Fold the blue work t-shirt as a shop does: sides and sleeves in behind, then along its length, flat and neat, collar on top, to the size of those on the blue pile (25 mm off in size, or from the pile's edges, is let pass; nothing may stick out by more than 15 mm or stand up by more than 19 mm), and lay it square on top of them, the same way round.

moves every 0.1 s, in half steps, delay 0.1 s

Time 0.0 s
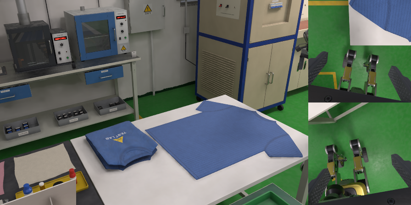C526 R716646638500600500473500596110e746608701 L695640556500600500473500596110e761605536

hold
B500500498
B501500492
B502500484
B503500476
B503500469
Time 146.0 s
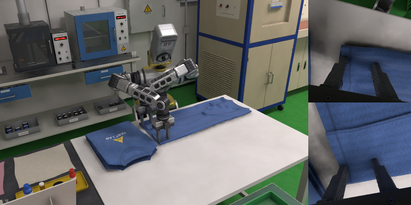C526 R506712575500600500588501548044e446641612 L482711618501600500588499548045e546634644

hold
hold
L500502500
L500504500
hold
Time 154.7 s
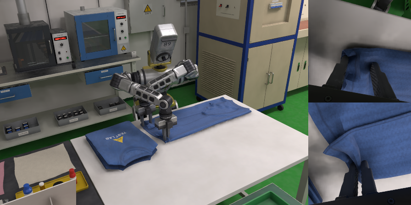C526 R509712578500600499588500548008e448641612 L482713618503600502587497548040e544635644

L504506502501500497497
L504506502
L504506502502500499497
L506506501
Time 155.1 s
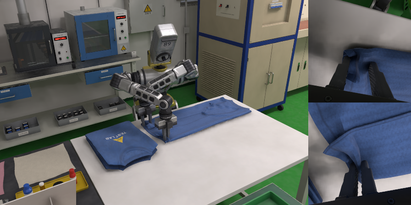C526 R509712578500600499588500548008e448641612 L483713618504600502587496549032e544635644

L506506501502502499497
L507506503
L505506504501500497497
L504508502
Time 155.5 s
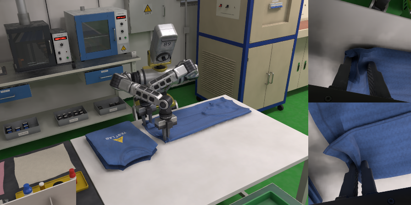C526 R509712578500600499588500548008e448641612 L484713619504600502588495548027e545635644

L504508502501500497497
L506508501
L506508501502500496497
L507508503
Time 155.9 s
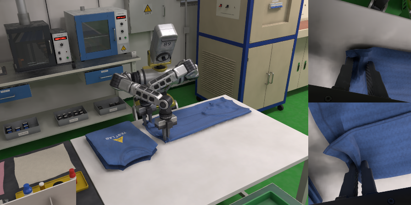C526 R509712578500600499588500548008e448641612 L484713619505600502587495548022e545635644

L504508502502500496497
L506508501
L504508502502500496497
L507506503
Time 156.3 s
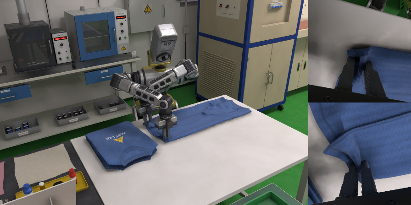C526 R509712578500600499588500548008e448641612 L485713619507600503587492548016e544635644

L504508502501500497497
hold
L503506501502500499497
hold
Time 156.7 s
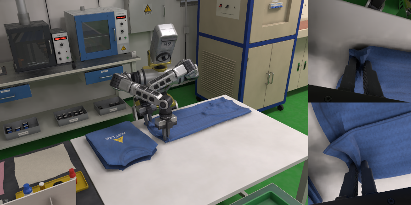C526 R509712578500600499588500548008e448641612 L485713620507600503587492548012e544635644

L502508499502502499497
hold
hold
hold
L500506500500500500497
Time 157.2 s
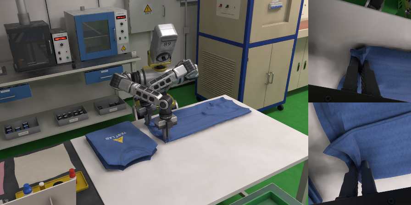C526 R509712578500600499588500548008e448641612 L485713620508600504587491548008e544635644

hold
hold
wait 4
R505504504 L507502503
R509498506503498501500 L511496507498500501500
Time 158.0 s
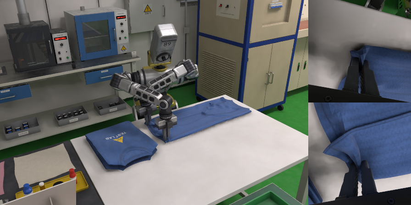C526 R509712578500600499588500548008e448641612 L485713620508600504587491548006e544635644

R514492508 L514490508499498503500
R514488508 L515484509499500503500
R517484508 L517480508498500504500
R518480510 L520480509
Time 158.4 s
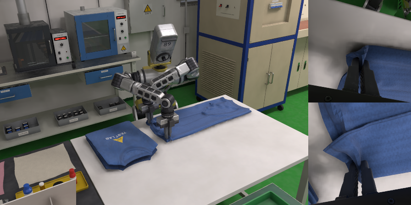C526 R513710579500600500587500549008e450640612 L489709622505600503588494548006e550631645

R521478511 L521478511499500503500
R523478511 L522478512
R525476513 L525476513
R525474513 L526474512499500503500
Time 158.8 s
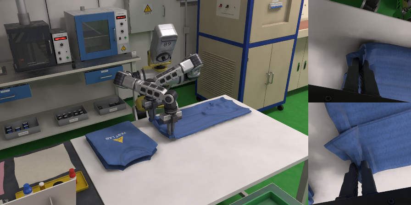C526 R517706582500600500587500549008e453638613 L493705624504600502588495548006e554628646

R525474513502500499500 L526474515
R526476512 L526474515
R525476513 L525476513498500501500
R525476513 L525478513
